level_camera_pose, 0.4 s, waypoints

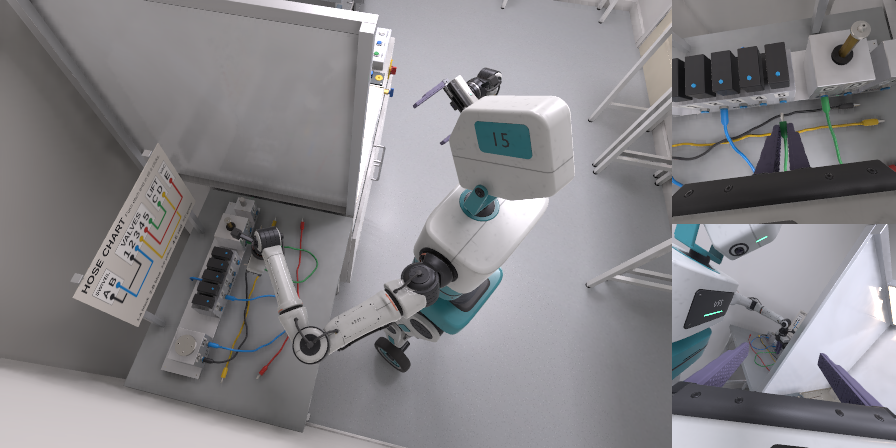R 299 890 794, -77 7 -64, -61 -39 69, 128. L -259 1175 437, -32 94 6, 20 1 98, 12. Base. Camera 1243, 1 89 45, 100 -1 0
R575722448423507436439461569128 L435794359468594506520501598012 B500500500

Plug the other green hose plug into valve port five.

L432796361467594507522500598000
